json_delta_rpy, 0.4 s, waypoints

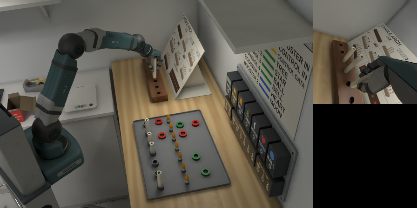R 697 70 129, -1 0 -100, 100 9 -1, 13, tips 15 31 124, 24 59 125, 6 59 126. Base. Camera -260 -1078 1131, 49 59 -64, 73 -68 -7

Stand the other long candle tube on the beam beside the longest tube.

{"arm": {"position": {"x": 7.1, "y": 9.1, "z": -11.6}, "rotation": {"roll": 0.1, "pitch": -0.6, "yaw": 0.7}, "grip": 0.11, "thumb": {"thumb_x": 0.2, "thumb_y": 1.0, "thumb_z": 0.2}, "index": {"index_x": 0.4, "index_y": -2.0, "index_z": 0.3}, "middle": {"middle_x": 0.0, "middle_y": -1.0, "middle_z": -0.1}}, "base": {"forward": -0.1, "left": 0.0, "turn_left": 0.0}}
